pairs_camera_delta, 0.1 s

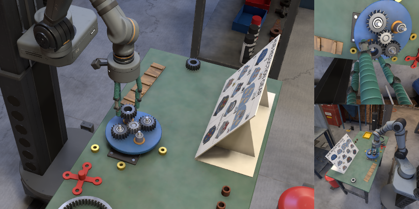R -108 1 1485, -3 72 70, 54 60 -59, 66. Base. Camera 1135, 3 -72 -70

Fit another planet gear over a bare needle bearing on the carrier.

position x=+1 y=+7 z=+6 rotation rx=-0.1 ry=+0.1 rz=+0.0 grip=-7 | base forward=+0 left=+0 turn_left=+0.0
